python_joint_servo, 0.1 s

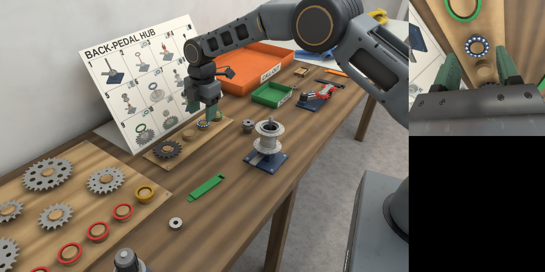R joints 16 55 64 0 61 -91, 624 -166 66, 0 0 -100, -96 27 0, 55. Torso joints 512. Camera 256 519 548, 38 -71 -59, -89 -46 -2
arm.servo_j([0.288, 0.961, 1.117, 0.005, 1.066, -1.592])
arm.gripper.move(0.055)
torso.move(0.512)

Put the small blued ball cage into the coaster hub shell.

arm.servo_j([0.290, 0.986, 1.124, 0.004, 1.033, -1.593])
